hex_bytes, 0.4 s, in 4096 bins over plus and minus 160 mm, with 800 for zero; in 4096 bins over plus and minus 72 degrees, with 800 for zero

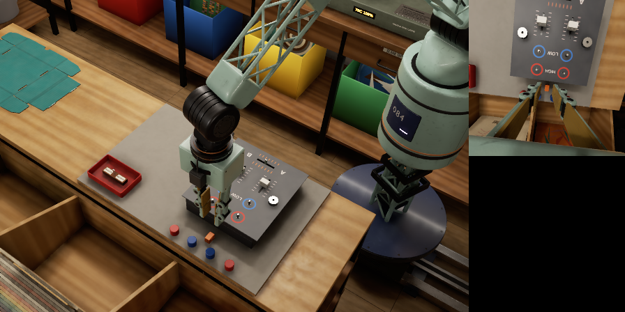R -16 1039 733, 1 100 2, 82 0 -57, 32. Base. Camera 1154, 3 75 66, 100 -4 0

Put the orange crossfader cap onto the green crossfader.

766827A01800800800D19800800800
